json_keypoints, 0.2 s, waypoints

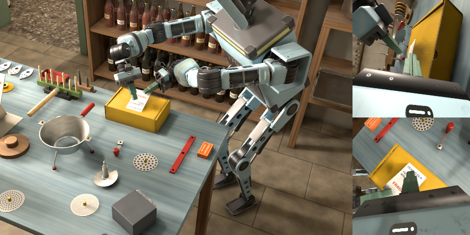R 635 -48 131, -4 59 -81, 100 6 -1, 0. L 561 -84 113, 95 15 -27, -24 -21 -95, 0. Base. Camera 1238 1341 1265, -39 -66 -64, -88 48 5
{"right": {"points": [640.4, -118.9, 227.8, 625.5, -48.9, 131.0, 645.4, -47.7, 130.8]}, "left": {"points": [447.1, -101.8, 145.9, 558.7, -86.1, 103.5, 563.6, -81.8, 122.7]}, "base": [0.0, 0.0, 0.000]}

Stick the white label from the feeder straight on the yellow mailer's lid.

{"right": {"points": [638.9, -110.4, 193.5, 624.3, -40.6, 96.5, 644.3, -39.5, 96.4]}, "left": {"points": [445.2, -103.9, 133.1, 556.7, -87.6, 90.8, 561.5, -83.3, 109.7]}, "base": [0.1, 0.2, 0.000]}
